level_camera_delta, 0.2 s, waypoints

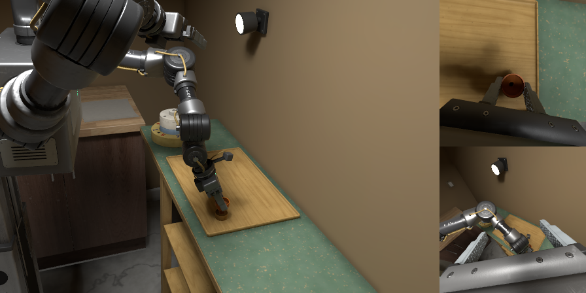R -81 214 939, 40 50 77, 90 -7 -42, 110. L 53 730 1025, 44 89 8, 19 0 -98, 44. Base. Camera 797, 3 46 89, 100 -6 0

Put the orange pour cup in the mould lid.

R499500501 L481438551500499500495 B500500500
